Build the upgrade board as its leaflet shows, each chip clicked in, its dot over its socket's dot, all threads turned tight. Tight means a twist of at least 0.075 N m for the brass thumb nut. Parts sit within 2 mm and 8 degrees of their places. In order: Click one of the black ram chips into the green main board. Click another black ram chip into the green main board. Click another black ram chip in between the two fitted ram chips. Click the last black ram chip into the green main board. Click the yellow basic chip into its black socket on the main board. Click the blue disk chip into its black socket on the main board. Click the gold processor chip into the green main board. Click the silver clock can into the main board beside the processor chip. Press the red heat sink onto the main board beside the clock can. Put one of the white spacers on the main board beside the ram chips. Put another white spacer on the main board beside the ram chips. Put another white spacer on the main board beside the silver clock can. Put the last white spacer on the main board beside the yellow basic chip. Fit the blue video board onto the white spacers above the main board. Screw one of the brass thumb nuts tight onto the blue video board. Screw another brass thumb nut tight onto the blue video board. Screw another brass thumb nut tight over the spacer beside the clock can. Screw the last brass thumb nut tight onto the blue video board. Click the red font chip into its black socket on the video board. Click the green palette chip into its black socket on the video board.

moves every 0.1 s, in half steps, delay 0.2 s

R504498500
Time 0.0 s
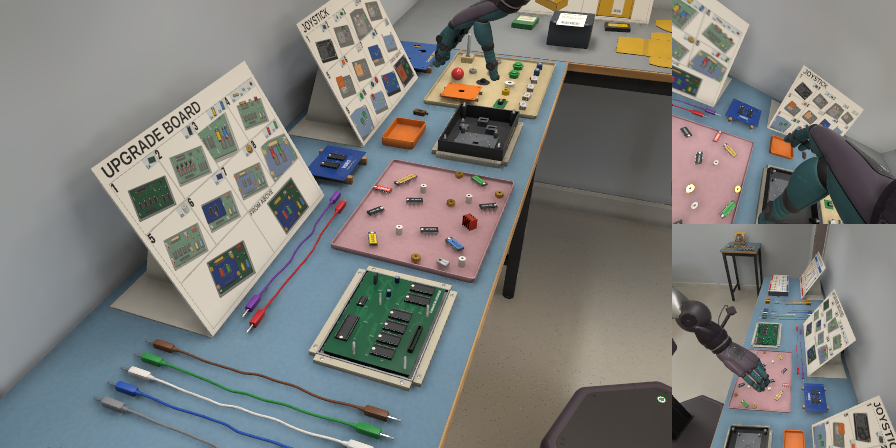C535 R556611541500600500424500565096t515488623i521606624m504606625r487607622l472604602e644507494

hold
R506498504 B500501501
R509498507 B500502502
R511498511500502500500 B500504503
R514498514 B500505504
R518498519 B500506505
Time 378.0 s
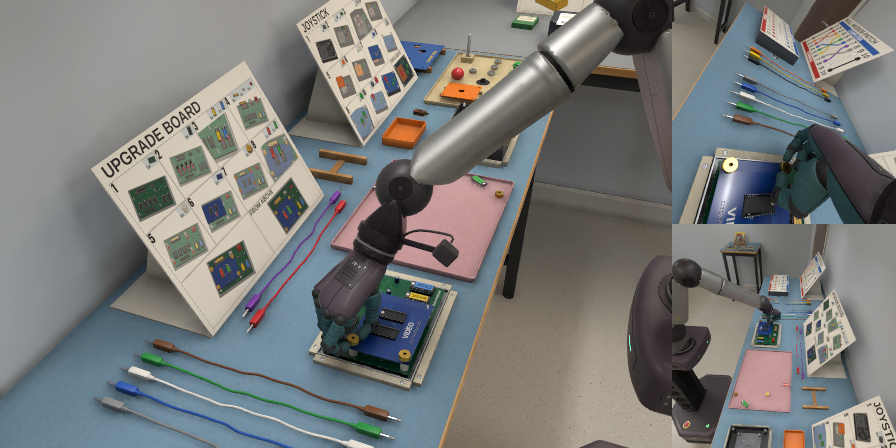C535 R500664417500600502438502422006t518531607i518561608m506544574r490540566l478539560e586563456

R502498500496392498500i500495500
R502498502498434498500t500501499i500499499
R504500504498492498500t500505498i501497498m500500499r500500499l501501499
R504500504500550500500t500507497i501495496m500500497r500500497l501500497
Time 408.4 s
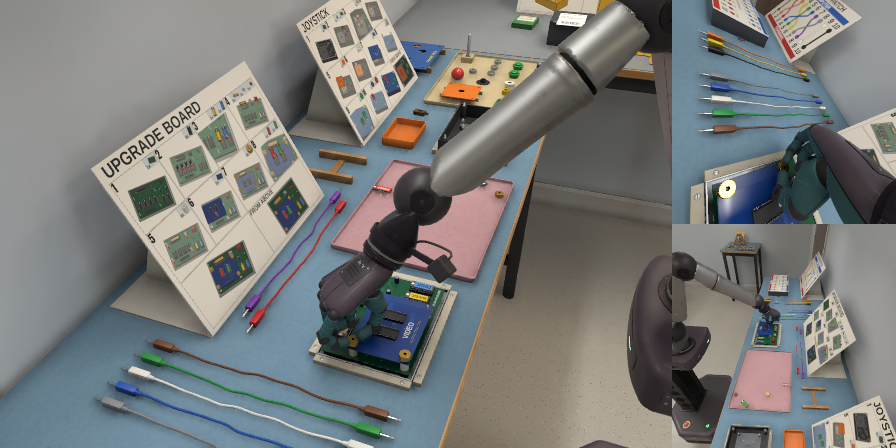C535 R500664418501600500404501471003t517533606i518559608m507544565r490540558l479539553e593556438

R504498500500572502500
R504498500500572500500t501504498m500501499r499501499l500501499e518512367
R506500500500582500500e515524359
R504500500502592500500
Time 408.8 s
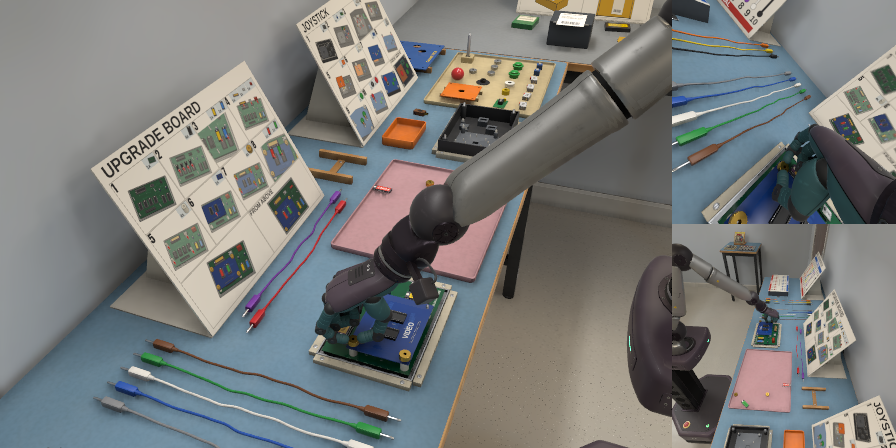C535 R501664418501600500401501511003t518534606i518559608m507544563r490541557l479540552e596555417

R504498500502604502500r500502499l500501500e509556349
R504498500504620502500e497572356
R504496498504634502500
R504496498504642502500
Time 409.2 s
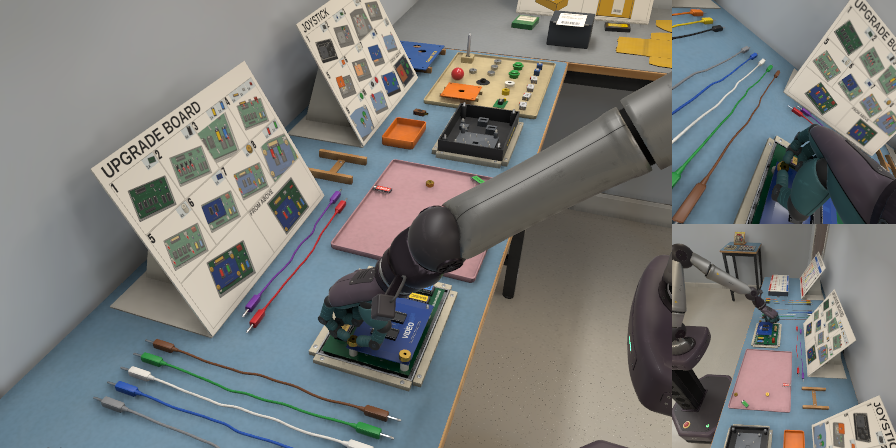C535 R501664418501600499421502561003t518533606i518559608m507545563r490543556l478542551e597562395

R504496496504638502500t500503498i501496498
R504498496502620502500t500501499i500499499
R502498498502582502500t500498500i500502500
R502498500500524500500t501496500i500504499
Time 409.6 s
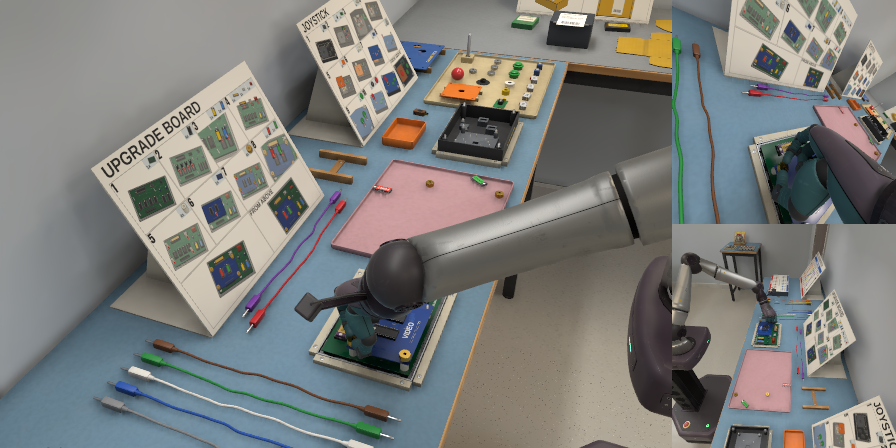C535 R502664417500600500490500600004t517533606i518559608m507545563r490543556l478542551e590577380

R502498502500466500500t501495501i500504499
R502498504500414500500t500496500
R502498502500380500500t499499500i499503500m500499504r500498504l501498502
R502498502500364500500m500498507r500499504l500499502
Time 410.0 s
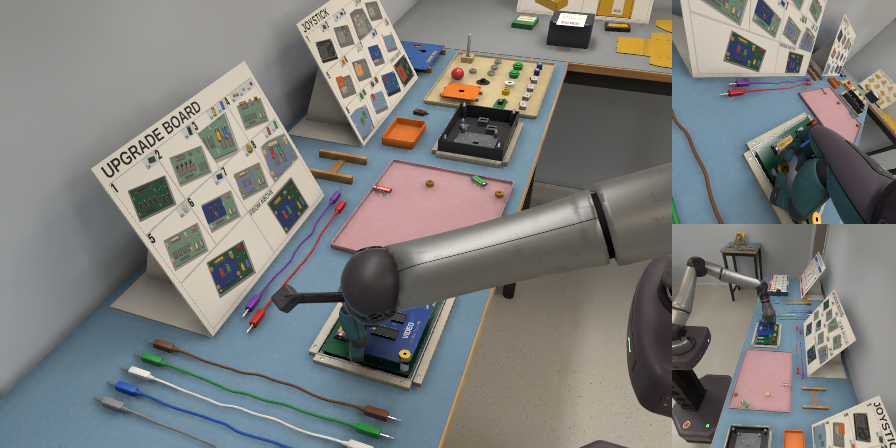C535 R501664418500600500473500596011t518528606i518563607m507545563r490543556l478542551e590576380

R500498502500362500500m500498508r500498507l501498506
R500500500500372502500m500500506l500500504
R500498500498382502500m500501505r500500504l500499503
R500496498498396502500r500500502l500500502e495450645
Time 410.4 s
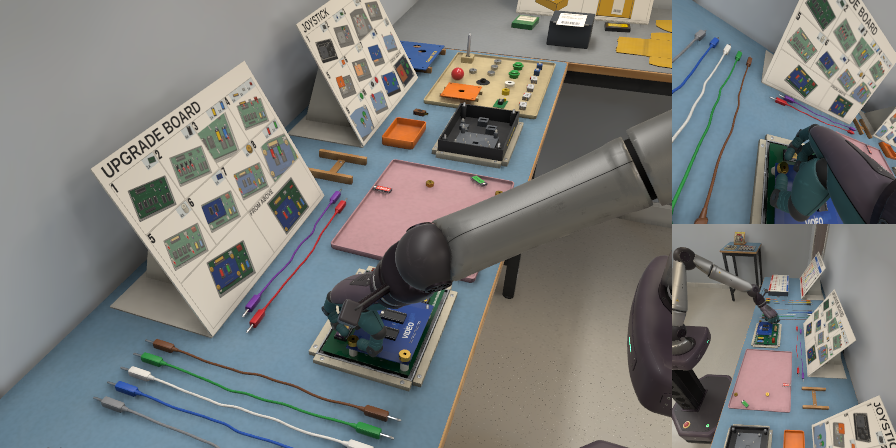C535 R501665418502600500415501552010t517529606i518565607m507543571r490541563l478540556e597562395

R500494500498410504500r500500502
R500492500500422504500l501500502e488478633
R500494502500428504500r500500502e484488633
R498494502498430502500
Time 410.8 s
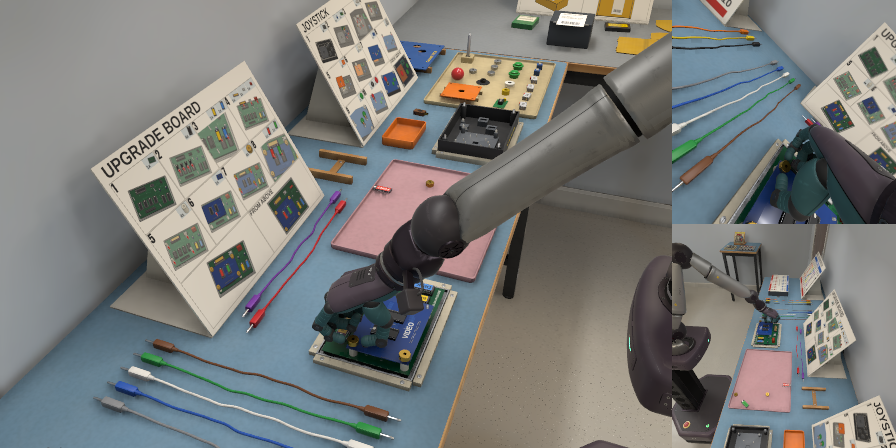C535 R501665418501600501400501505011t517529606i517565607m507544574r490541565l479540558e596555418

R498494502498426500500l500500501e480510635
R498494500498424500500
R498494498498420502500t500502500i500498500e477528622
R500494498496406502500t500505500i500496500
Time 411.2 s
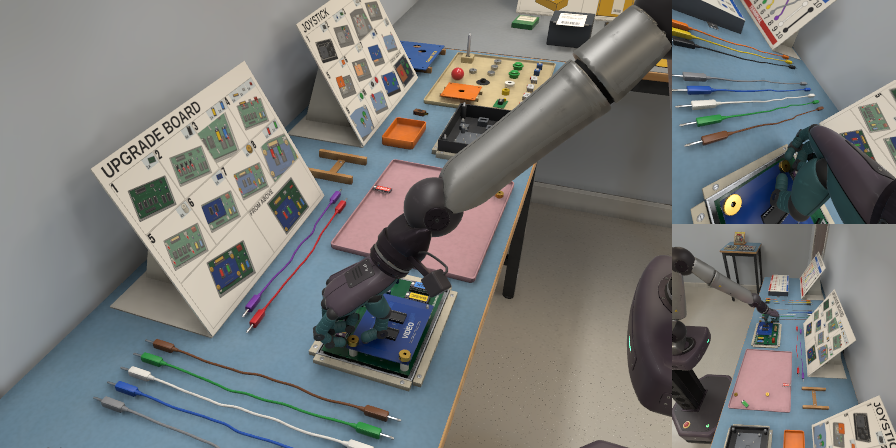C535 R501665418501600501406502465011t517529606i517565607m507544574r490541566l479539559e593556439

R500494498496386500500
R498494500496368500500i500496500e437580620
R498494500496360500500t500497500i500495500
R500496500496370500500
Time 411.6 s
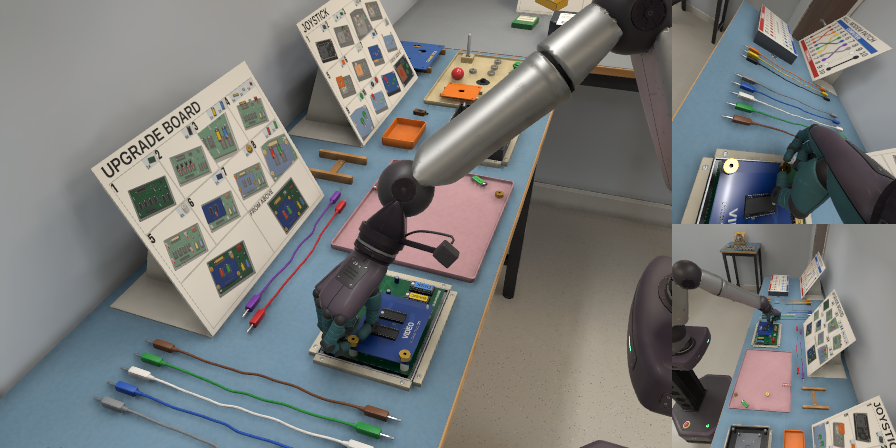C535 R500664417501600501437501422006t517532607i518562607m507544574r490541566l479539560e587564459

R502498500498390500500i501495500
R502500502498424500500i500499500
R504500504500458500500t500503499i500498499r500500499l500500499
R502500504500482498500t501506498i501496497m500500497r500500497l500500497
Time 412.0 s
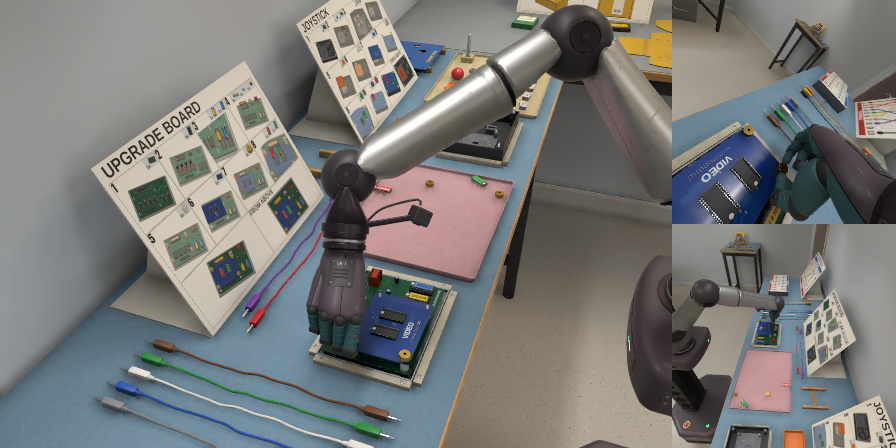C535 R500664417499600500500500400007t517529606i518558608m507544574r490541566l479539560e575577467

Rt501507497i501494496l501500497
Rm500500497r500500497
Rt500506498i501492496m500500497r500500497l501501498
R504500502500508500500m500500497l501500498
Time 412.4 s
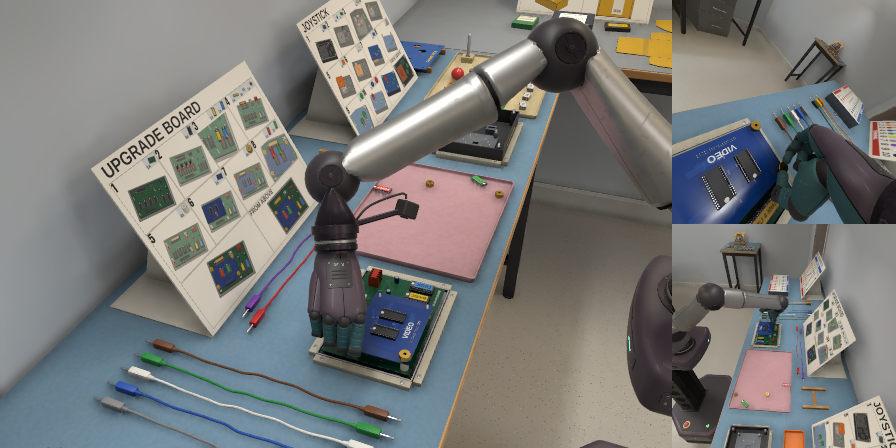C535 R500664417500600500505500400003t518533605i518559608m507544571r490541563l479540557e573579467

R502500502500530500500t500505498m500500497r500500497l500500498
R502500502500560502500m500500497r500500497l500500498
R502500502500594502500
R504500504500620500500m500500497r500501497l500501498
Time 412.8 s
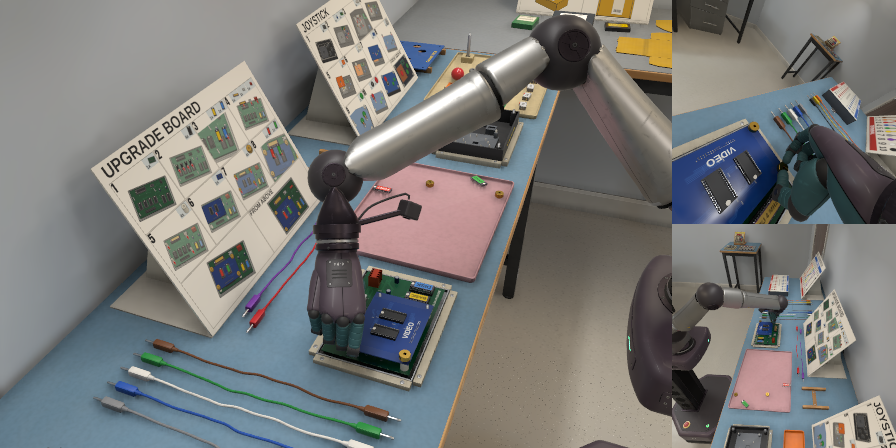C535 R500664417500600500492500400003t517533606i518559608m507544567r490541560l479540554e576576467

R504502504500636500500
R506502504500638500500
R506502504500622502500m500501498r499501498l500501499
R506502504500602502500
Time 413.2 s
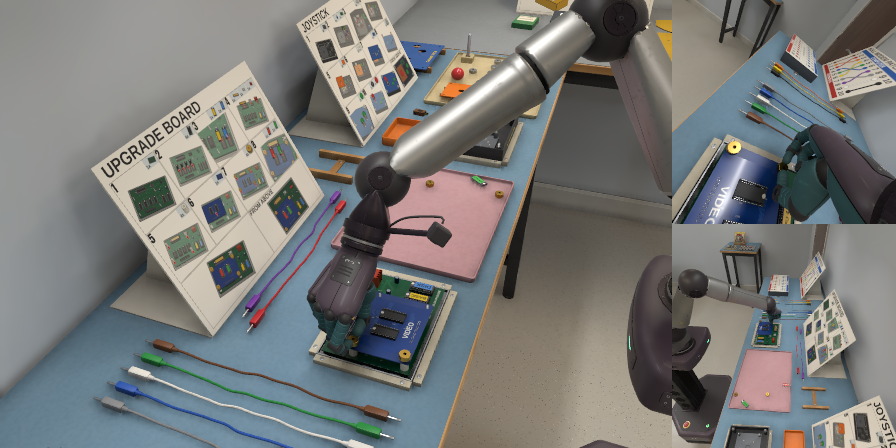C535 R500664417501600500430501429003t517533606i518559608m507544565r490541557l479541552e588563457

R506502502500588502500
R506502502500580500500e524476366
R506502500500576500500
R506502500500572500500e520498365
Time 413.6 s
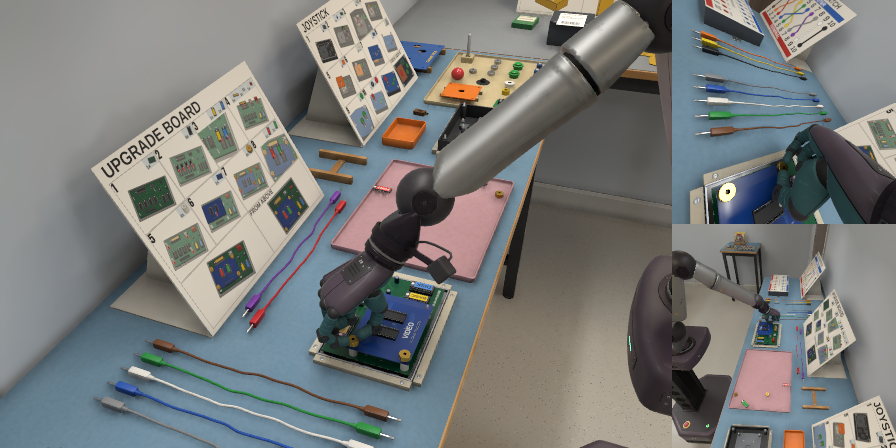C535 R500664418500600500403500475003t517534606i518559608m507545563r490542556l478542551e593555437

R506502500502570500500e518508365
R506502500502574500500e516518365
R506502500502584500500e515530355
R506502500502594500500
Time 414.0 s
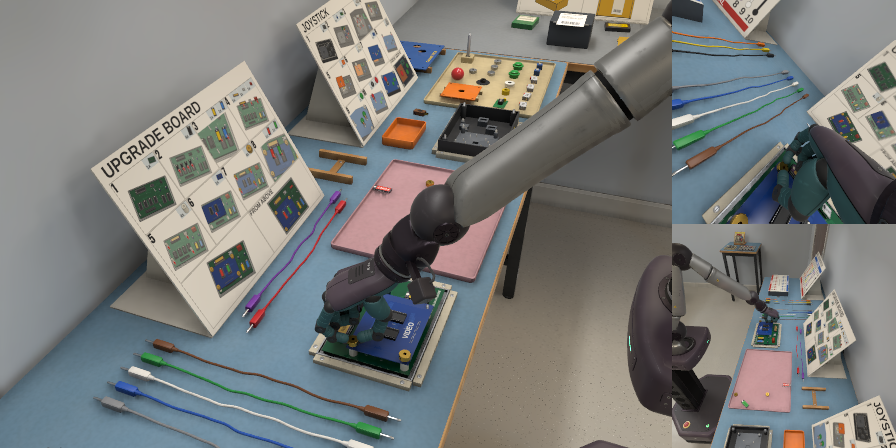C535 R501664418501600499401501515003t517534606i518559608m507545563r490542556l478542551e596555416

R506502500504608500500e505562349
R506500500504624500500
R504500498504636502500
R504500498504644502500r500501499l500500499
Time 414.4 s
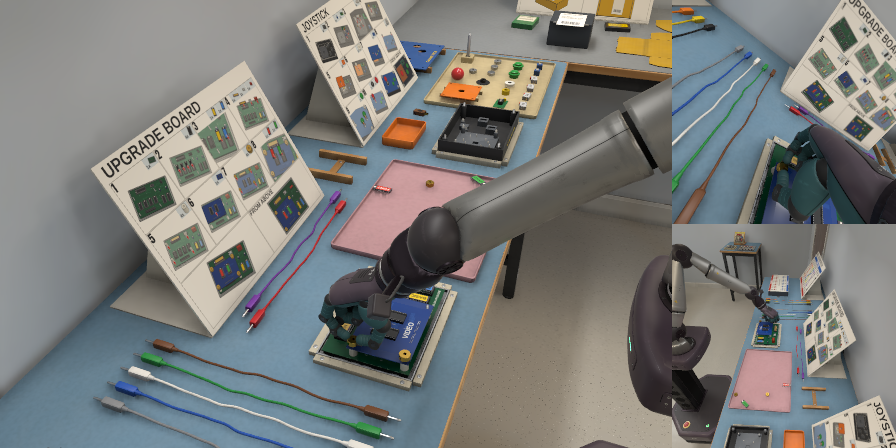C535 R501664418501600499424502565003t518533606i518559608m507545563r490542556l478542551e597563393

R504500496502632500500t500502499i501496498
R504500496502612500500t501500500i500501500r500499500l500500501
R504502498502564498500t501497500i500503500r500499501l500500501
R502502500502506498500t500495500i499505500
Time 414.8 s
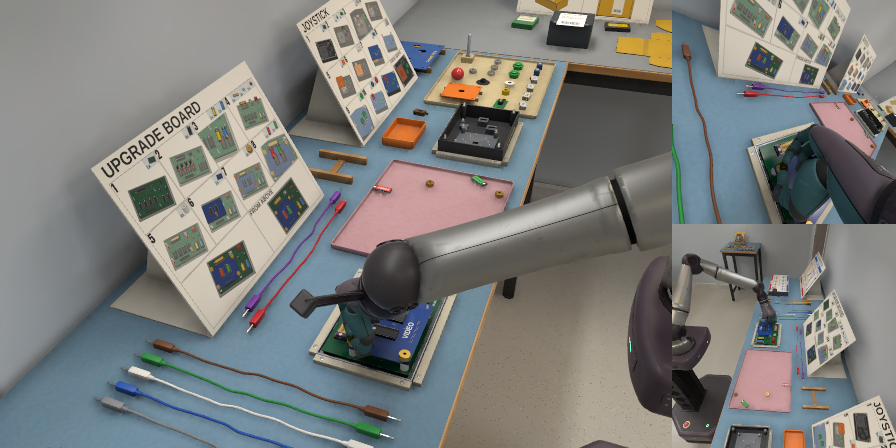C535 R501664417499600500494500600004t517533606i518559608m507545563r490542556l478542551e589578380

R502500502500448498500t500495500
R502498502500402500500i500504499m500500501
R502496502500374500500t500500501i500502499m500499505r500500503l500500502
R502498502500360500500m500500506r500499504l501498505
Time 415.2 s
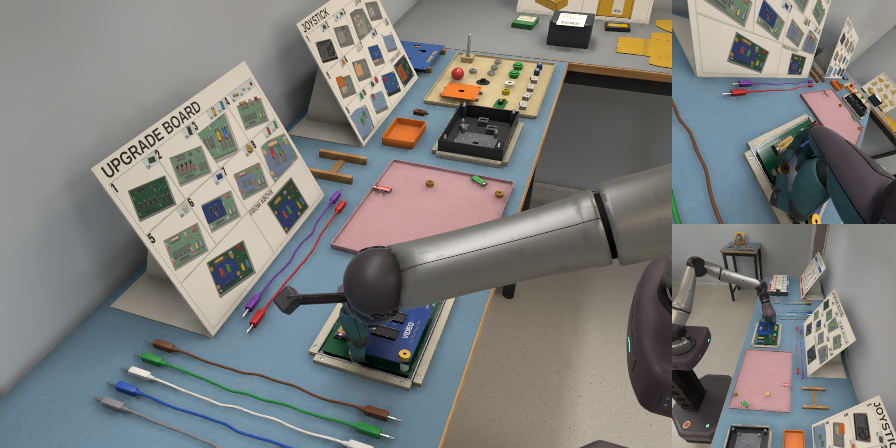C535 R501664418500600500468500595012t517528606i518565608m507545564r490542557l478542552e591576381

R502500502500364500500m500500506r500499507l501499503
R502500500500374502500m500500506l501498505
R502498498498386502500r500499504
R500496498498400502500m500499504r500500502e491452647
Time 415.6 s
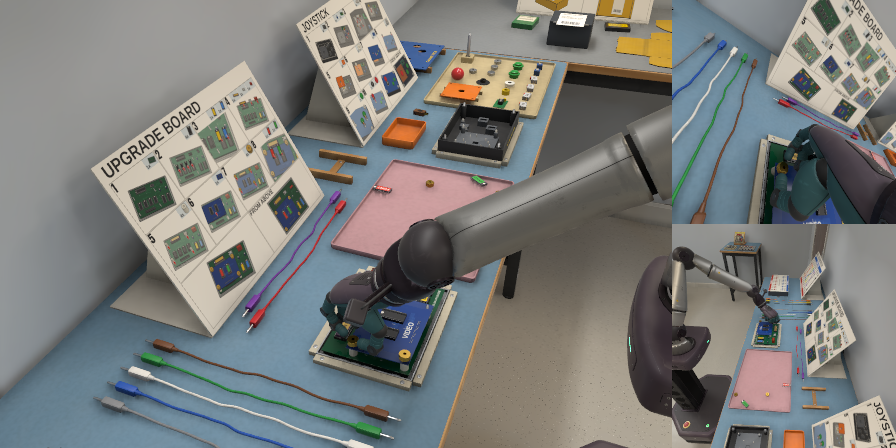C535 R501665418502600500417501555011t517529607i518565607m507544570r490540563l478540556e597562397

R498494500498414502500r500500502l500500502
R498494500500424504500l501500501e486482631
R498494500500430504500
R500494500498428502500e484502635
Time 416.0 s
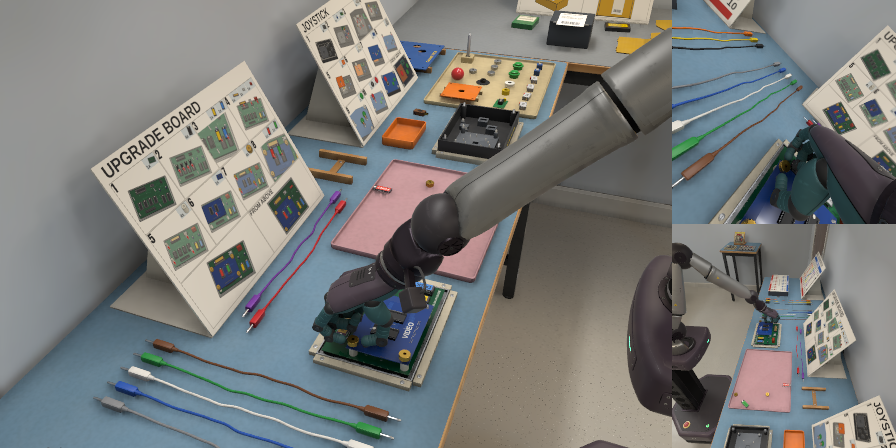C535 R501665418501600500400501507010t517529607i518565607m507543574r490540566l478539559e595555420

R500494500498426500500
R500494500498422500500e478520628
R498494500498416502500t500505499i500495500
R498494498496398502500
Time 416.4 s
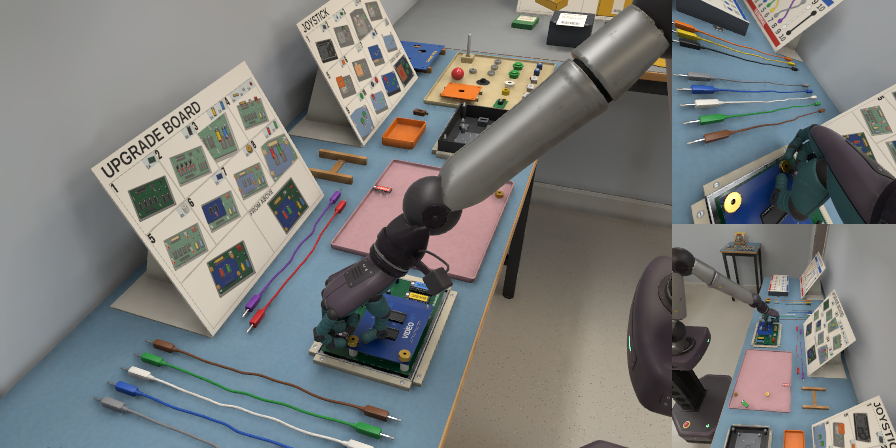C535 R501665418501600501406502467010t517529607i518565607m507543574r490540566l479539559e593556440

R498494498496380500500t500504500e448570629
R498494498496366500500t500498500i500495500
R498494500496362500500t500497500i501495500
R500496500496376500500
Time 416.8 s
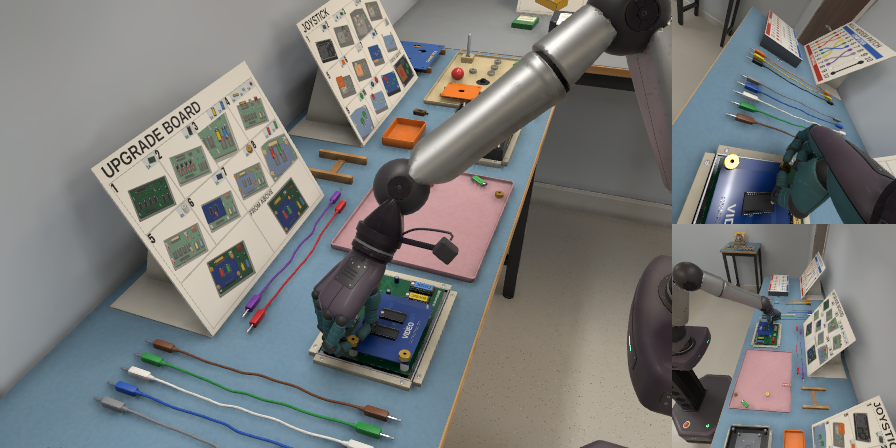C535 R500664417500600502442501419005t518532607i518560608m507543574r490540566l479539559e586565460

R502498502498402500500t500500499i500500499
R504500504498458498500t500504499i500498498m500500499r500500499
R504500504500518498500t501507498i501495497m500500497r500500497l500500497
R504498504500574498500t500507498i501493497
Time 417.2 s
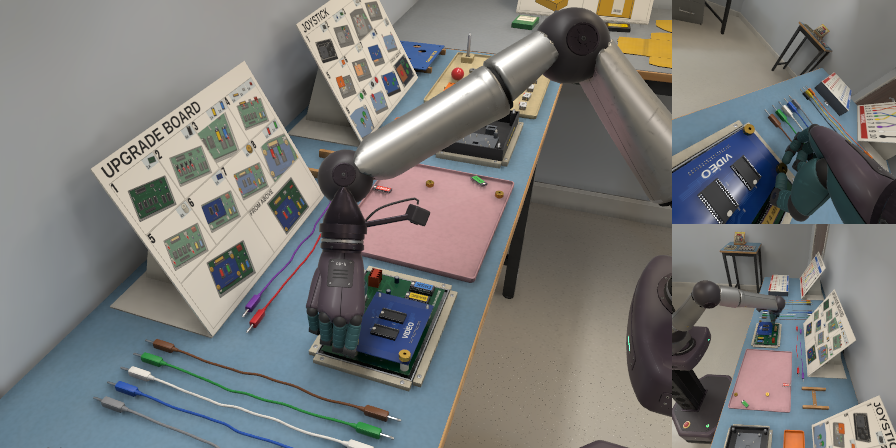C535 R500664417500600500495500400005t518531606i518559608m507543574r490540566l479539559e576577467

R504498504500612500500m500500497r500500497l501500497
R506500504500634500500t501506497i501492496m500500497r500500497l501501498
R506502506500640500500m500500497l501501498
R506502504500626502500m500500497r500500497l500500498
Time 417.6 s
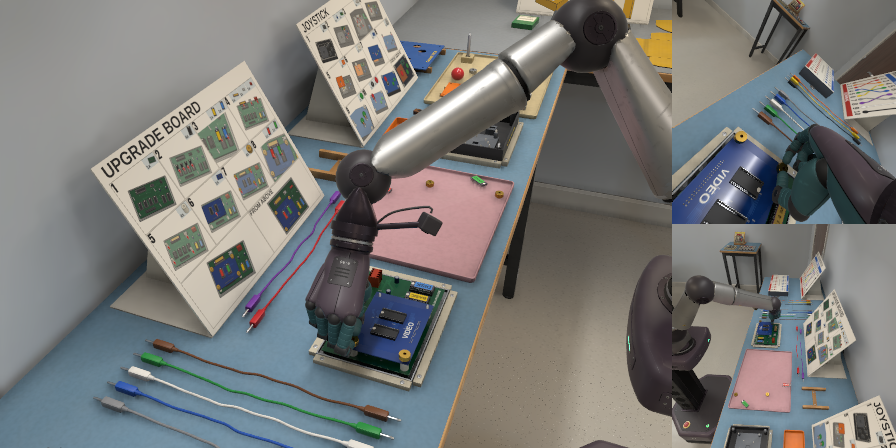C535 R500664417501600501441501419003t517533606i518558608m507543570r490540562l479540556e584567463

R506502504500608502500m500500497r500500497l500500498
R506502504500594502500
R506502502500584502500m500500497r500501497l500501498e528472364
R506500502500578502500
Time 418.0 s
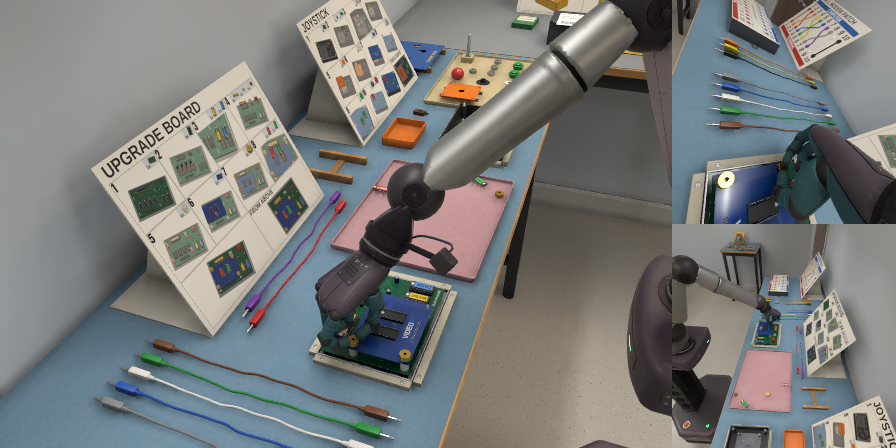C535 R500664418501600500406501467003t517533606i518559608m507543567r490540559l479540553e592557443

R506500500500574502500e522494364
R506500500500572502500m500501498r500501499l500501499
R506500500500574500500e518514365
R506500500500584500500e515528357
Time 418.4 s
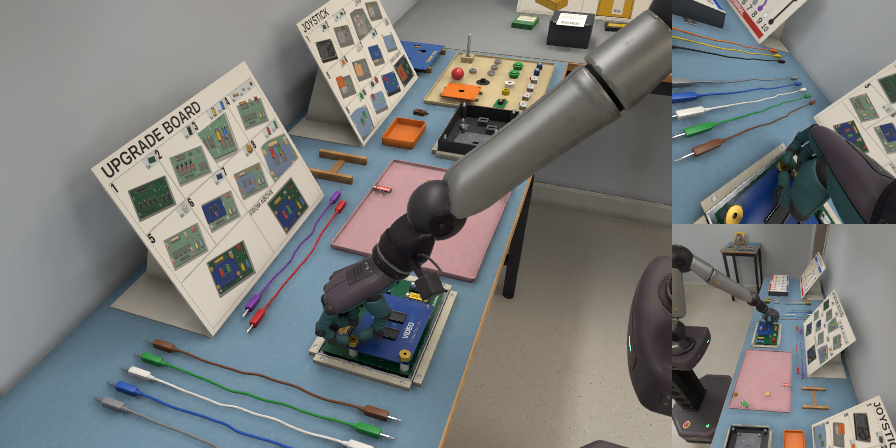C535 R501664418501600500400501502003t516534606i518559608m507544564r490541557l478541552e595555422

R504500500502594502500m500501499r499501499
R504498498502606502500e509556347
R504496498504622502500
R504496496502636502500e476586373
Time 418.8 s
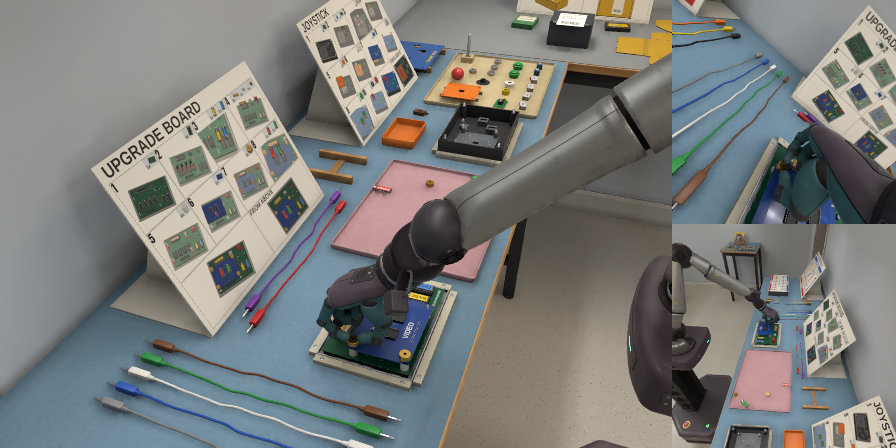C535 R501664418501600499417502555003t515534605i518559608m507545563r490542556l478542551e597560400

R502496496504644502500
R500498492502636504500t503503499i501496498
R498498492502618502500t501500499i500501500
R498498492502588502500t502498499i499503500
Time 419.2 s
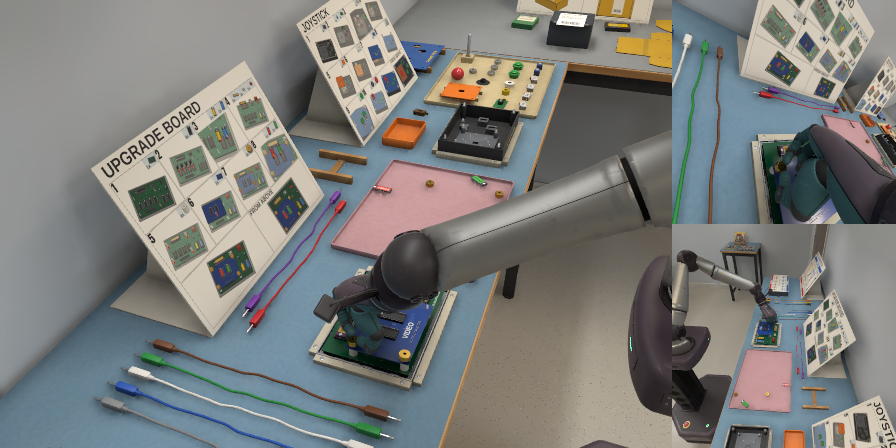C535 R502664418500600500477501597002t512534606i518557607m507545563r490542556l478542551e592574382

R496498494502554500500t503495500i499506501
Rt501495501i499505500
Rt501497501
Ri500502499m500499503r500499502l500499501
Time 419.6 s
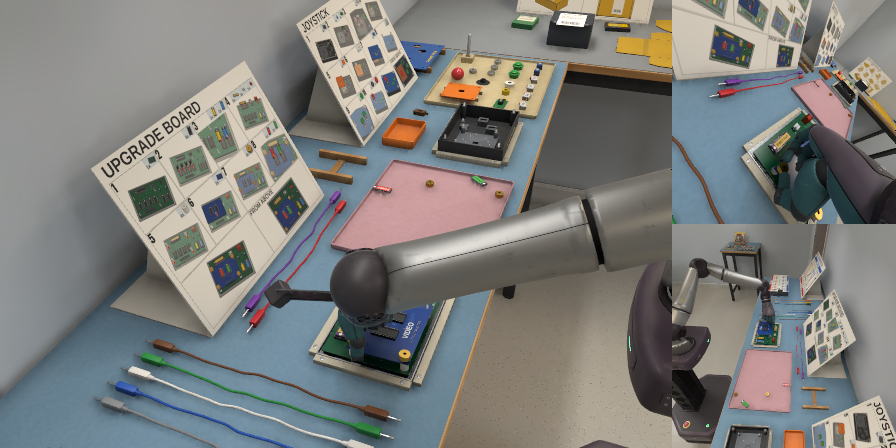C535 R501664417500600500508499600010t515529606i518563608m507545563r490542556l478542551e585582379

Rt502500500i500501500m500499506r501497503l500498504
Rr500499506l500499503
Rt502500500m499500506r500499504l501499506
Rm499500506r500500503
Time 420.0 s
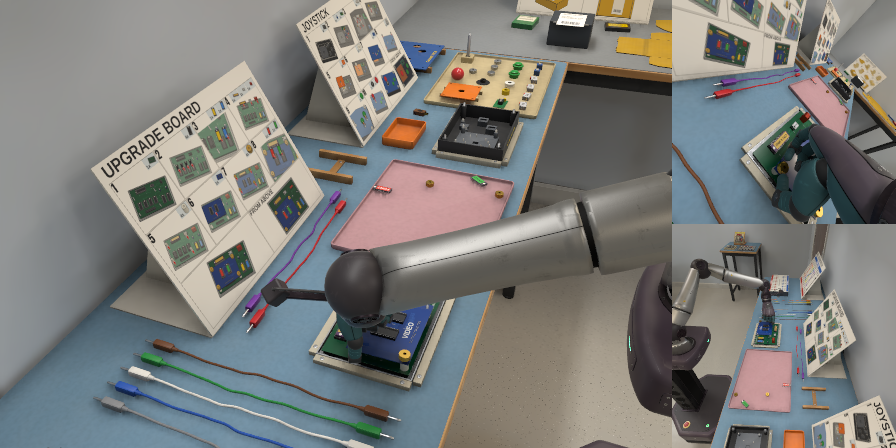C535 R501664417500600500508500600010t516529606i518565608m507544568r490540559l478540554e585582379

R504500502498500502500r500500502l501499504
Rm500500502r500500502l500500502
Rm500500502r500500502
Rm500500501r500500502l500500501
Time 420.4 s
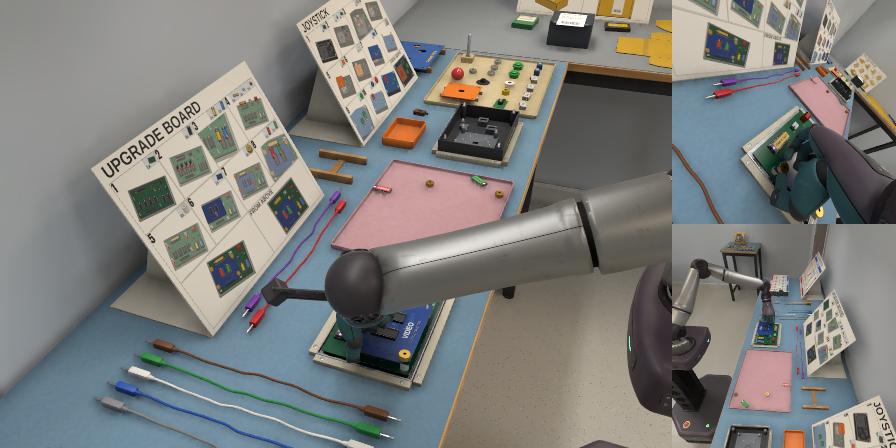C535 R502664417500600500509500600011t517529606i518565608m506544573r490540563l479539559e585582379

Rr500500502
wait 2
Rt500505500i500495500
hold
Ri500495500
Rt500498500i501494500
